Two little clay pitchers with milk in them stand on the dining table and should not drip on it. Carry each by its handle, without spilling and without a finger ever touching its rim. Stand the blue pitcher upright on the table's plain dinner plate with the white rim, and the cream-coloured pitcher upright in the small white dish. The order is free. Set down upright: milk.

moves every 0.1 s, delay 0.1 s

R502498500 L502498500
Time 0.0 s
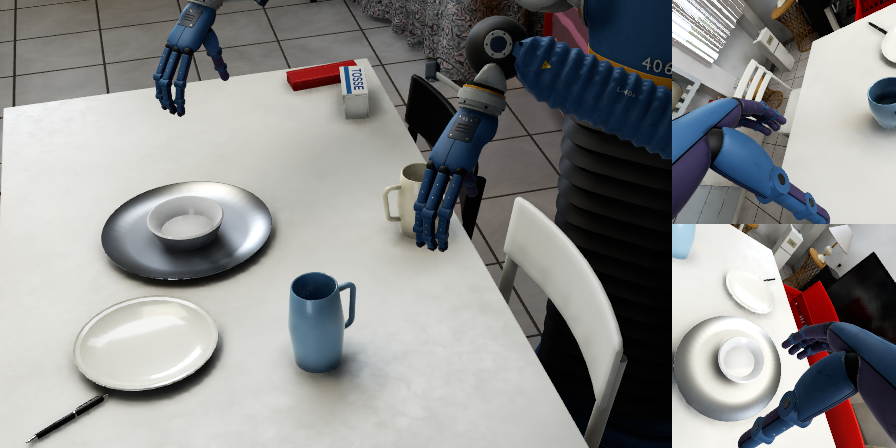C534 R431731696500600500445500416116t515473639i523611642m506611642r489611637e498661825 L529717571500600500555500584116t515527639i523389642m506389642r490388637e656702558

R504498497500499501500t500503501i500496500m500496500r500496500
R508499492500498502500t500506502i500493500m500493500r500493500 L501498501
R515501483501495505500t500509502i500490500m500490500r500490500
R522504474501492507500t500510501i500490500m500489500r500490500
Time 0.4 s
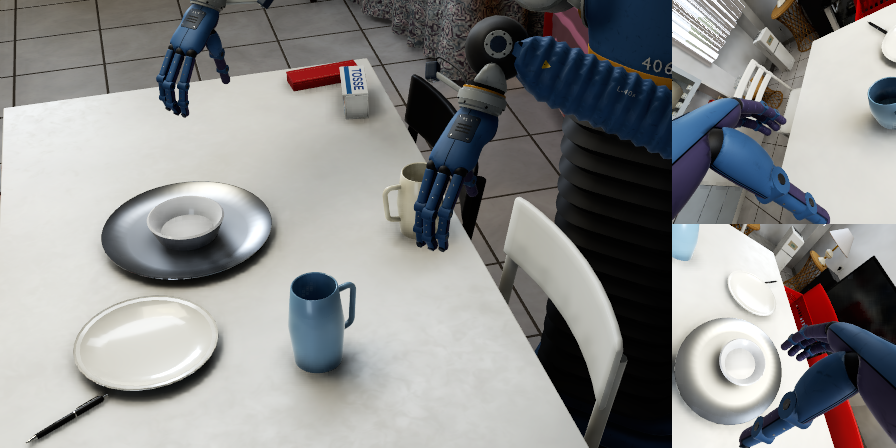C534 R432731693498600500447499415113t515478640i523605642m506606642r489606637e497661824 L529717571500600500555500584116t515527639i523389642m506389642r490388637e656702558

R527505467501490508500t500509503i500490500m500489500r500489500
R530505463501489509500t500509501i500490500m500489500r500489500e480517481
R530505464501490510500t500511500i500489500m500490500r500489500 L502498500
R528504468501491509500t500512500i500489500m500490500r500490500e480525482 L502498500
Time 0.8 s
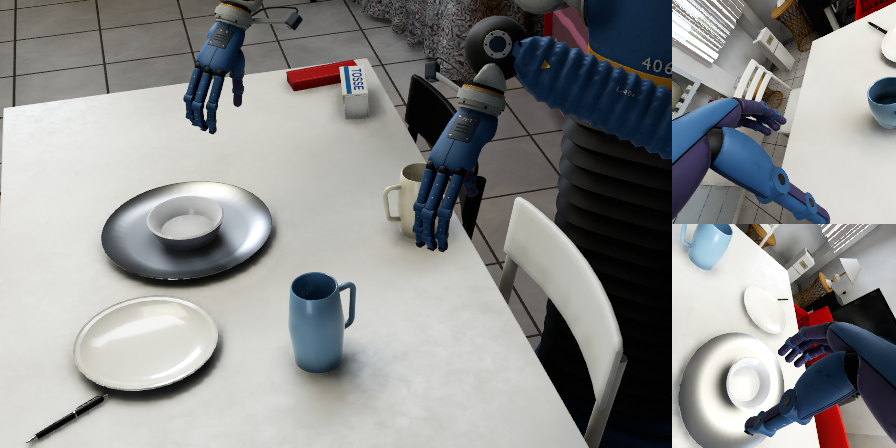C534 R442734679486599501460496408086t515490643i523592642m506591642r490592637e491665819 L529717571500600500555500584116t515527639i523389642m506389642r490388637e656702558

R525504471501491507500t500505500i500489500m500489500r500490500e479532482
R523504473501491507500t500504500i500489500m500489500r500489500e484514480
R521503475500492507500i500489500m500489500r500489500e494477475
R523503474500492507500t500506499i500489500m500489500r500489500e497463469
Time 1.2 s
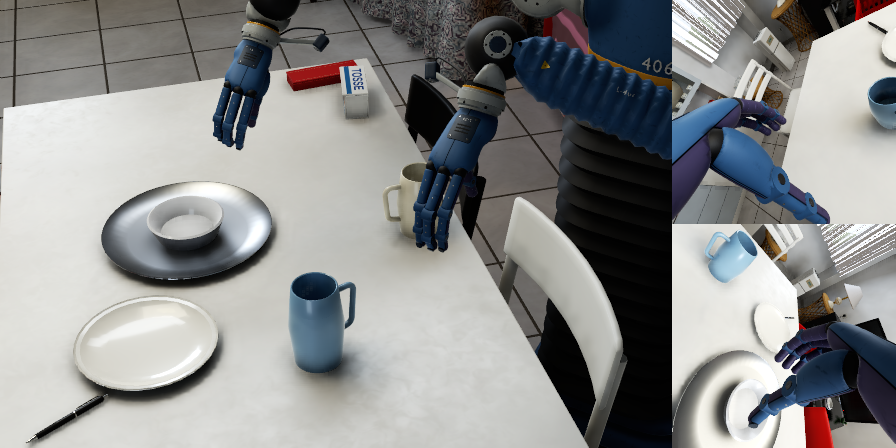C534 R451737667475597501473494404066t515497643i523577642m506578642r490578637e484672811 L529717571500600500555500584116t515527639i523389642m506389642r490388637e656702558

R527503469501491508500t500506501i500489500m500489500r500489500e495465464
R530506465501489509500t500507501i500495500m500495500r500495500e493471458
R531507462501488510500t500509501i500496500m500495500r500495500e492474453 L500499501
R532507461501488510500t500511501i500498500
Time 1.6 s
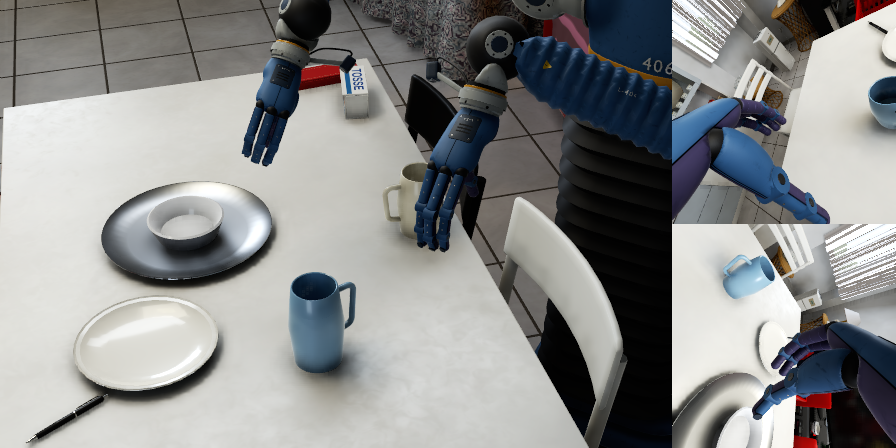C534 R461739653463593499487494401046t515505644i523566642m506566642r490567637e483657797 L529717571500600500554500584116t515527639i523389642m506389642r490388637e656702558

R532506462501488510500t499511501m500498500r500498500
R532506462501488509500t500503500i500497499m500498499
R532506462501488510500t500513501i499492497m500496498
R532507462501488510500t500501500i500501500m500501500
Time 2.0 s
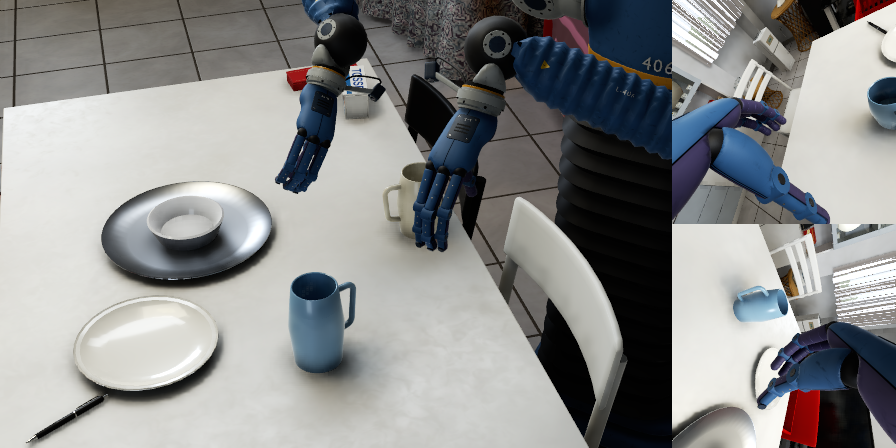C534 R474742636451587494505496400033t515515644i523563642m506563642r490565637e481647777 L529717571500600500555500584116t515527639i523389642m506389642r490388637e656702558

R531507463501489510500t500502500i500501501m500501501
R530506463501489510500i501504502m500502501
R531507463501488510500
R531507462501488510500i500501500 L502498500
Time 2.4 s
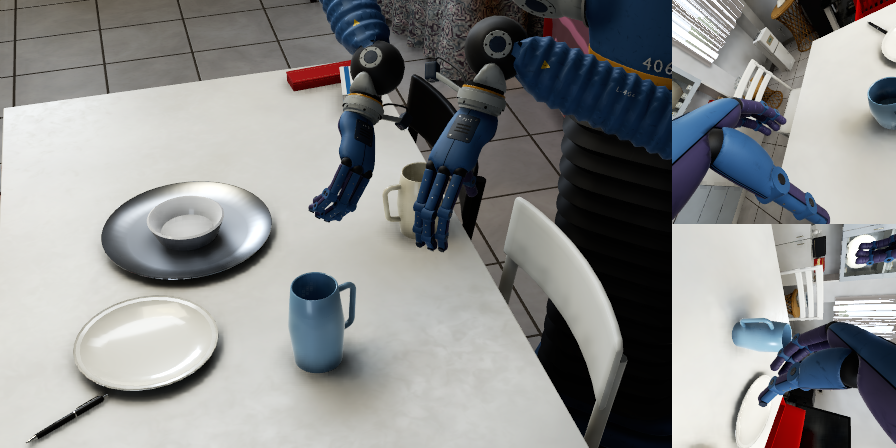C534 R485745619440579487521500402030t515518645i523563642m506564642r490565637e480642754 L529717571500600500555500584116t515527639i523389642m506389642r490388637e656702558

R531507463501488509500e500507450
R530506464501488509500e493522458
R525505469500490508500e493523464
R520504475500492507500e496518469
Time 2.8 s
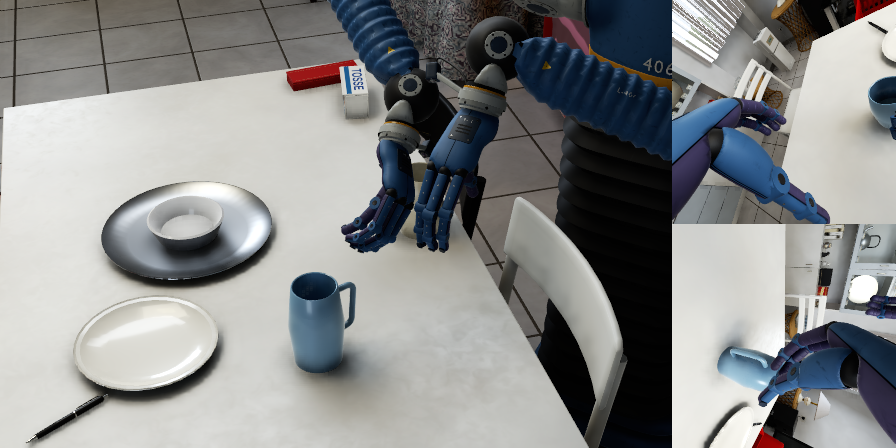C534 R497749603433571478537506407030t515518645i523564642m506564642r490565637e480643734 L529717571500600500555500584116t515527639i523389642m506389642r490388637e656702558

R516502483500494505500e496516478
R511501489500496503500e495515487
R506498494e497510492
R503499498500499501500
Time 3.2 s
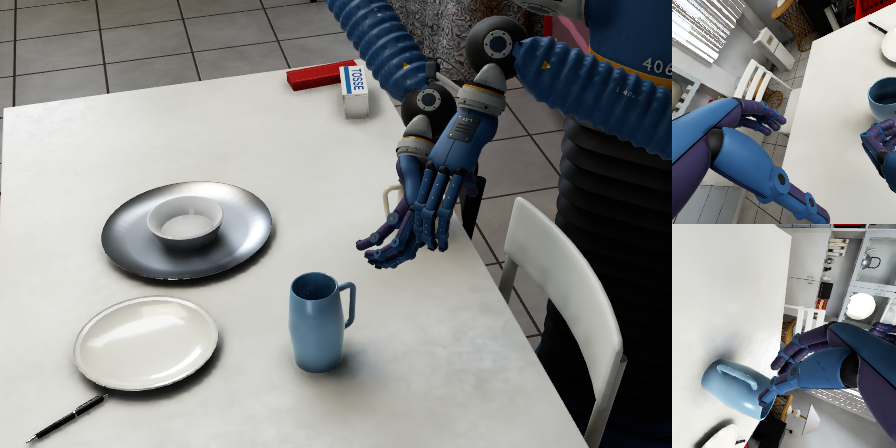C534 R502750596430567473543509410030t515518645i523564642m506564642r490565637e479649725 L529717571500600500555500584116t515527639i523389642m506389642r490388637e656702558

R501498500
hold
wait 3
R502496501
hold
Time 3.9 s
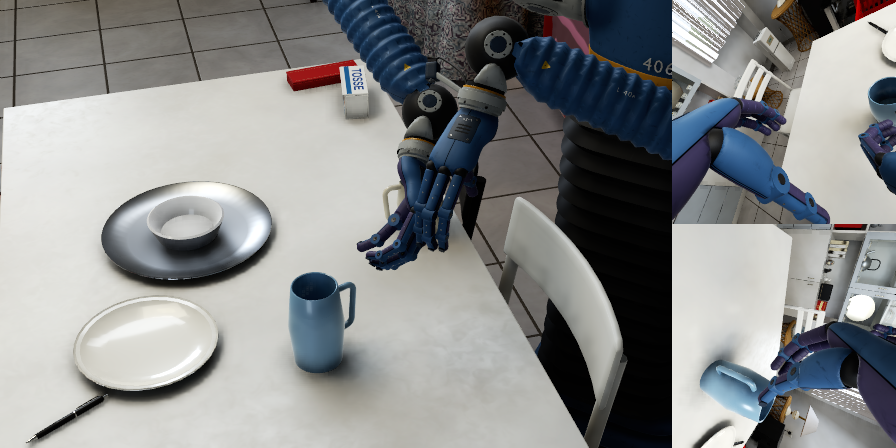C534 R503750596430566473543510410030t515518645i523564642m506564642r490565637e479649725 L529717571500600500555500584116t515527639i523389642m506389642r490388637e656702558

hold
hold
R499505500
R497514499
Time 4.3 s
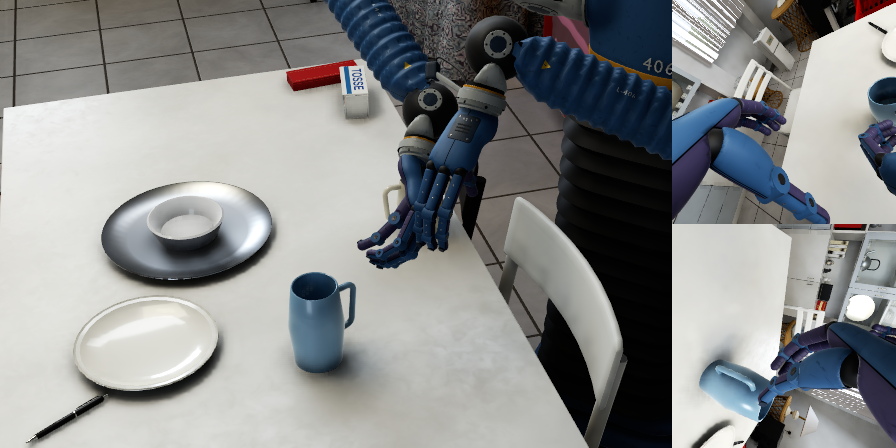C534 R503750596430566473543509410030t515518645i523564642m506564642r490565637e479649725 L529717571500600500555500584116t515527639i523389642m506389642r490388637e656702558

R495523499
R493528499
R491528498
R490524497
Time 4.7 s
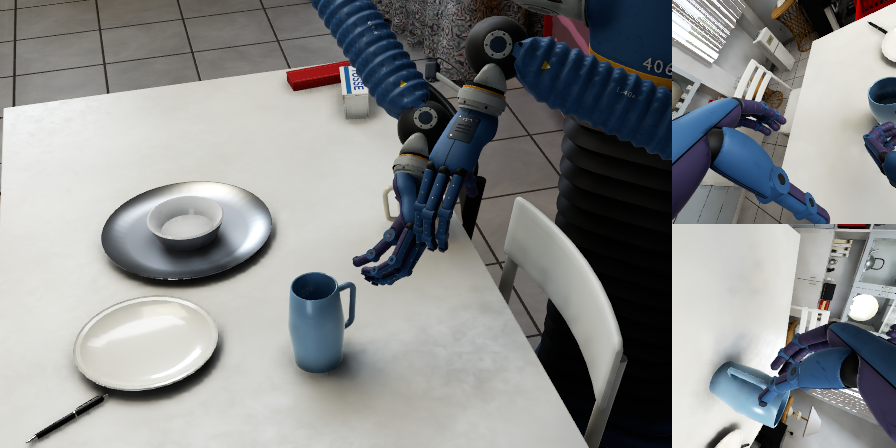C534 R500759595430566473543510410030t515518645i523564642m506564642r490565637e477655723 L529717571500600500555500584116t515527639i523389642m506389642r490388637e656702558

R491517497
R492511497
R493507497
R495504498
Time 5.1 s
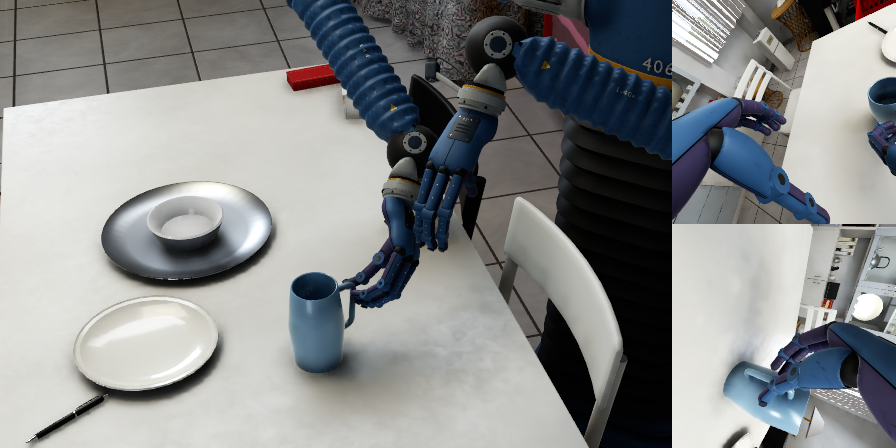C534 R496768594430566473543510410030t515518645i523564642m506564642r490565637e475661721 L529717571500600500555500584116t515527639i523389642m506389642r490388637e656702558

R498501499
R500499500500499500500
hold
Rt500501500i500498500m500499500r500498500
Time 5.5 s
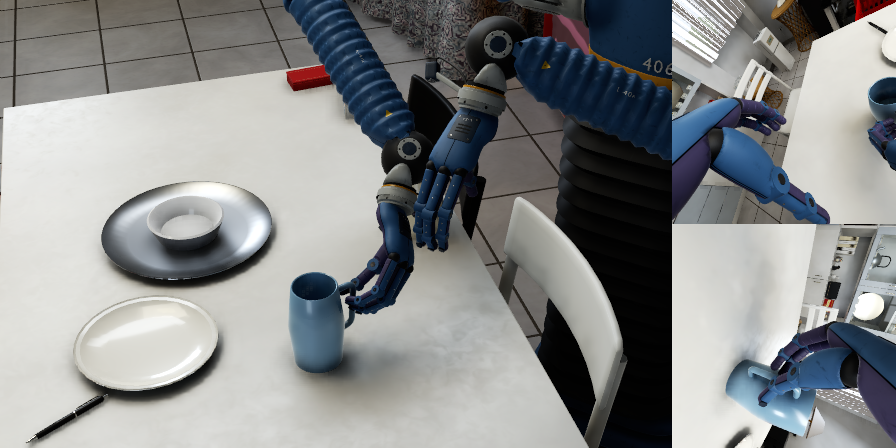C534 R494769593430566473544510411030t515518645i523564642m506564642r490565637e474663720 L529717571500600500555500584116t515527639i523389642m506389642r490388637e656702558

Rt500504500i500495500m500495500r500495500
Rr500495500
Rt500504500i500495500m500495500r500495500
Rt500504500i500495500m500495500r500495500
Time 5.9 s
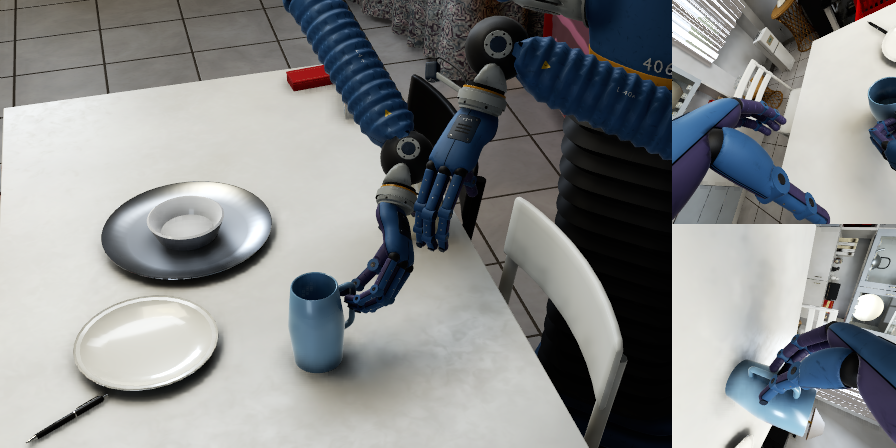C534 R494769593430566473544510411023t515521645i523560642m506560642r490561637e474663721 L529717571500600500555500584116t515527639i523389642m506389642r490388637e656702558

Rt500504500i500495500m500495500r500495500
Rt500504500i500501500m500495500r500495500
Rt500504499m500495500r500495500
Rt500504499m500495500r500495500
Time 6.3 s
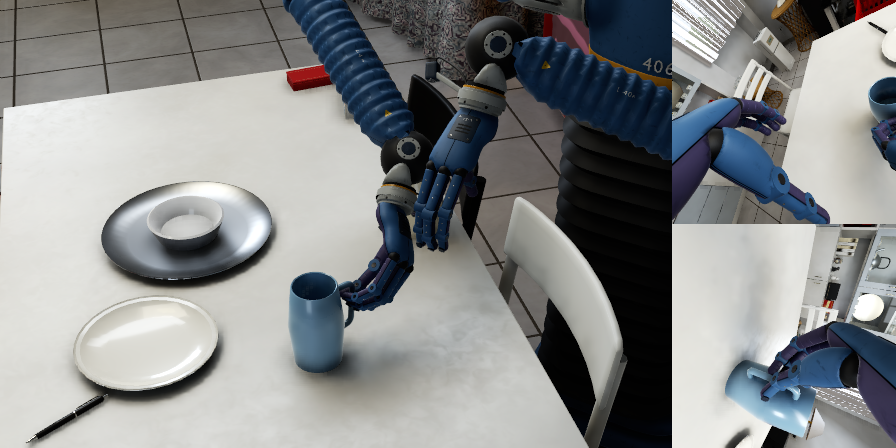C534 R494769593430566473544510411014t515526645i523556643m506554642r490554638e474663721 L529717571500600500555500584116t515527639i523389642m506389642r490388637e656702558

Rt500504500m500500499r500495500
Rt500501500m500501500r500495500
Rt500511500i499493498m500496498r500499500
Rt501523498i498488495m500492497
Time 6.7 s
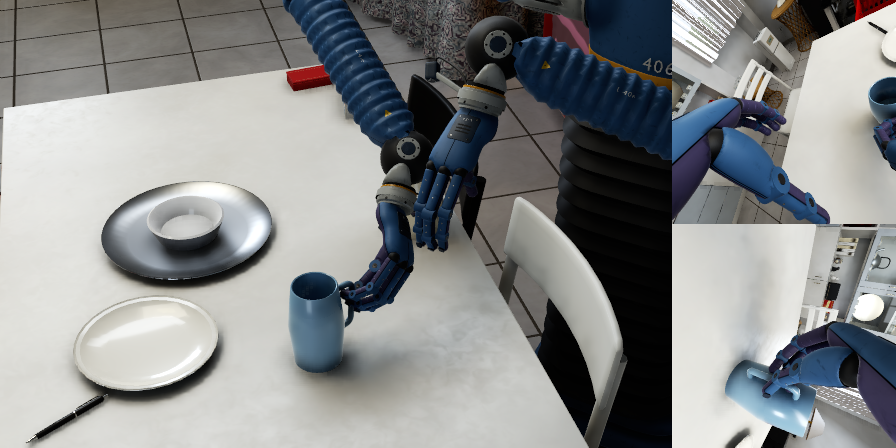C534 R494769593430566473544510411011t515530644i523559643m506553642r490548638e474663721 L529717571500600500555500584116t515527639i523389642m506389642r490388637e656702558

Rt501519498i499490496m500493497
Rt501518498m500492497
Rt501518498i499491497m499491496
hold
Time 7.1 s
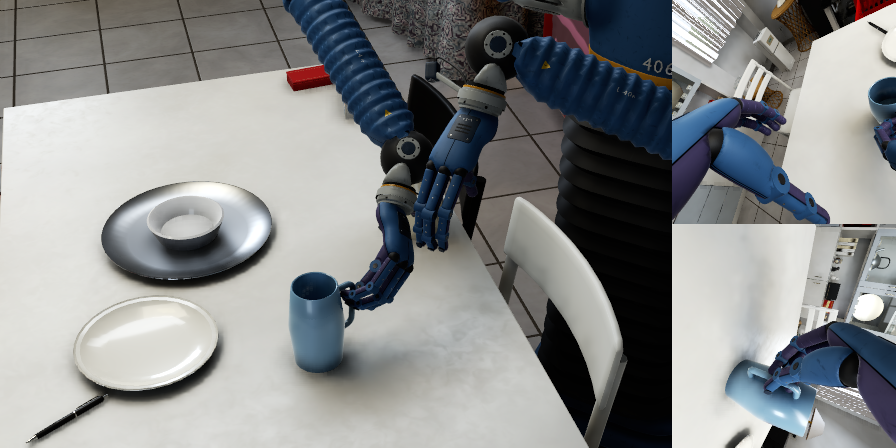C534 R494769593430566473544509411004t515534644i523555641m506552643r490549638e474663721 L529717571500600500555500584116t515527639i523389642m506389642r490388637e656702558

Rt501518497
hold
hold
R502497500499500501500
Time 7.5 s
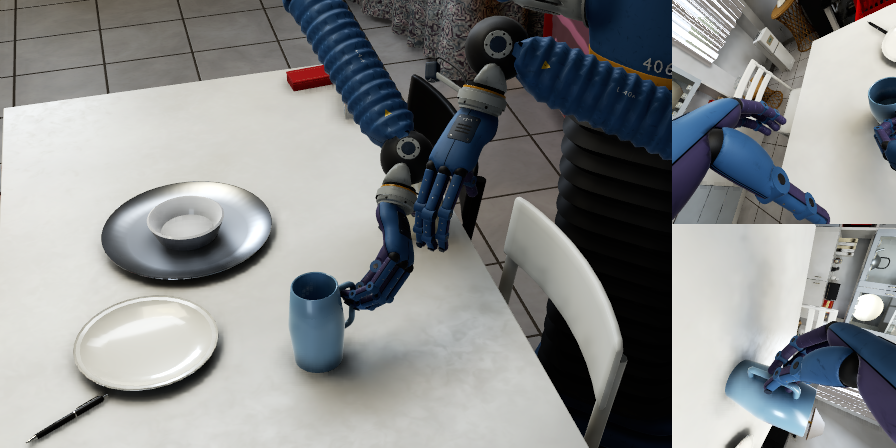C534 R494769593430566472544509411004t516535644i523555642m505551643r490549638e474663721 L529717571500600500555500584116t515527639i523389642m506389642r490388637e656702558

R502496499498501501500
R502494499496501502500
R503492498495500503500
R503489497493500503500
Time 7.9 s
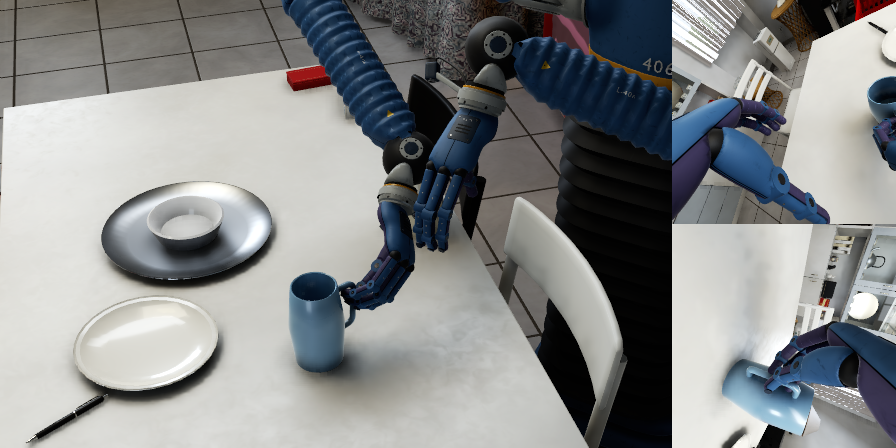C534 R494768593429564470543507410003t516535644i523555642m505551643r490549638e473664721 L529717571500600500555500584116t515527639i523389642m506389642r490388637e656702558

R504484496492500504500t500519498i498489496m500491495
R504476497492500504500t501522497i497488495m500490494r500498498
R503469498494500504500t502526496i497487494m500488493r500496498
R497469500496500503500t502527495i497486494r500492496e499497510
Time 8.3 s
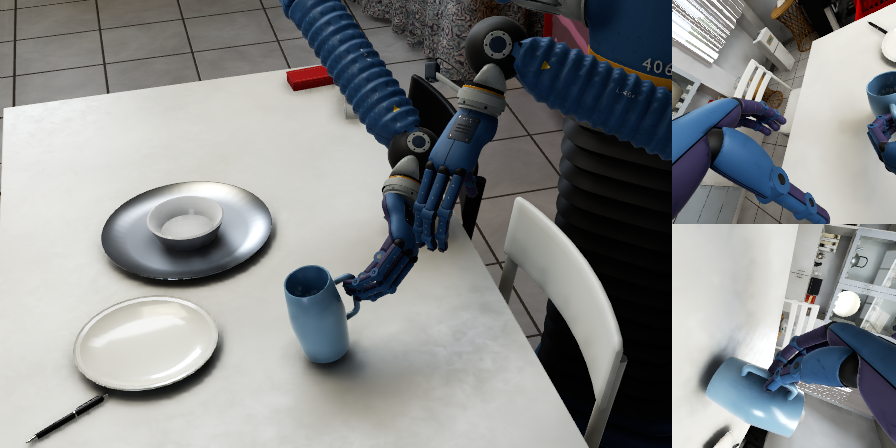C534 R495761591427558464543499410003t514535644i523555641m505552644r490551639e472667724 L529717571500600500555500584116t515527639i523389642m506389642r490388637e656702558

R490475502498499501500m500488492e498497515
R477484505499498501500
R466490506500496501500m500488492r500496498
R457495508500495501500
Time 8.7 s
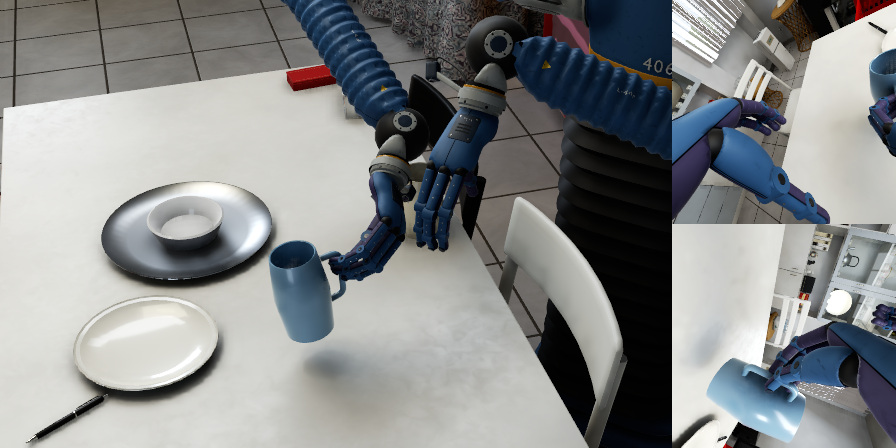C534 R488753592427556462545498411003t515536644i522556641m505551643r489549638e471665731 L529717571500600500555500584116t515527639i523389642m506389642r490388637e656702558

R451499509500495501500
R449502510499495501500
R448502510499494501500
R448502510500494501500
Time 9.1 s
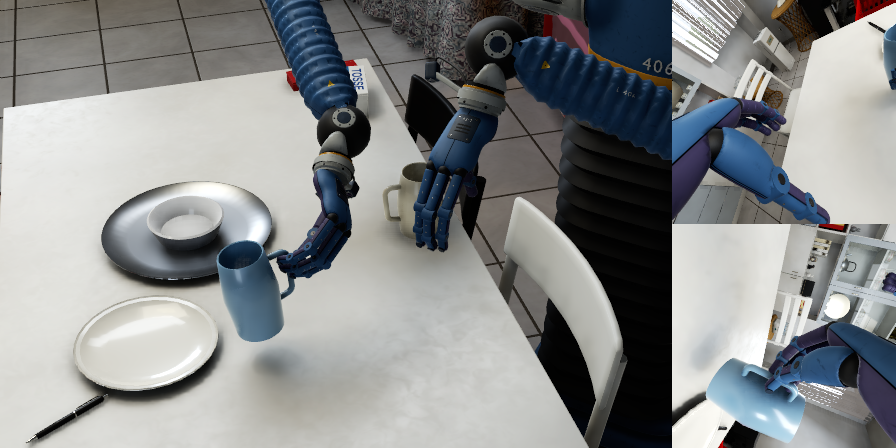C534 R467754595430556456552498415003t515536644i522556641m505552643r489549638e469667744 L529717571500600500555500584116t515527639i523389642m506389642r490388637e656702558

R449502510500495501500
R449502510499495501500
R449502509499495501500
R452502509499495501500
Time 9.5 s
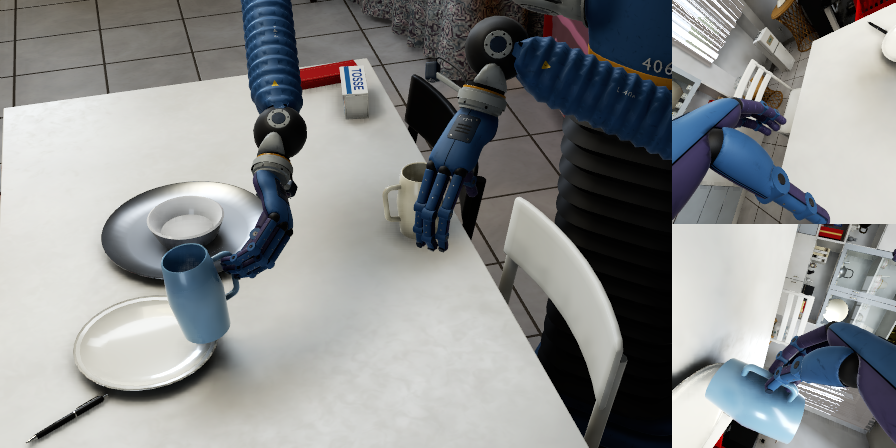C534 R445756599434556450559498419003t515536644i522556641m505552643r489549638e468671753 L529717571500600500555500584116t515527639i523389642m506389642r490388637e656702558

R459501508500495501500m500487492
R468500507500497501500
R476499505499498501500
R484499504499498501500
